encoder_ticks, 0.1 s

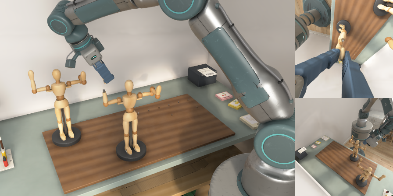R joints -50 36 77 -24 84 134, 476 372 356, 15 -45 -88, 97 22 5, 12. Torso joints 269. Camera -488 465 844, 83 -20 -51, -23 -97 0
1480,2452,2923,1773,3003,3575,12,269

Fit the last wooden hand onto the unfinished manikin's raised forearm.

1465,2463,2915,1777,3008,3591,9,269
